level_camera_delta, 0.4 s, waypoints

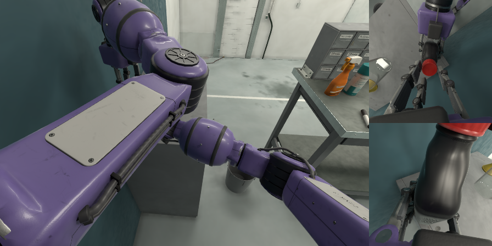R -188 507 535, -55 54 63, 75 0 66, 56. L -204 353 546, 0 100 0, -47 -1 -88, 37. Camera 1483, 0 69 72, 100 0 0

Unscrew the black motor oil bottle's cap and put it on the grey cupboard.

R500500500500501500490 L500500490501400499491
